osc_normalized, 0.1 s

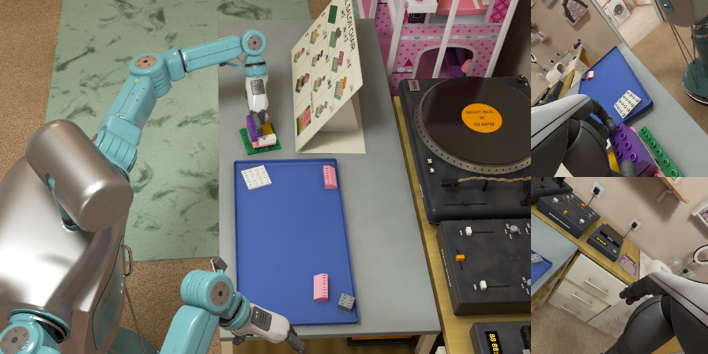R 532 -131 250, 0 0 -100, 100 0 0, 96, tips 15 -12 123, 21 106 124, 4 106 125. L 370 588 71, -1 -1 -100, -40 91 0, 30, tips 16 -16 107, 16 -78 108, 6 -45 63. Base. Camera 614 -726 1500, -10 62 -78, 98 18 2

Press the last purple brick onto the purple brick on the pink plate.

[0.000, 0.000, 0.000, 0.000, 0.000, 0.000, -1.00, 0.000, 0.000, 0.000, 0.000, 0.000, 0.000, 0.000, 0.000, 0.000, 0.001, -0.001, -0.026, 0.003, 0.015, -0.002, 0.68, 0.000, 0.000, 0.000, 0.000, 0.000, 0.000, 0.000, 0.000, 0.000, 0.000, 0.000, 0.000]
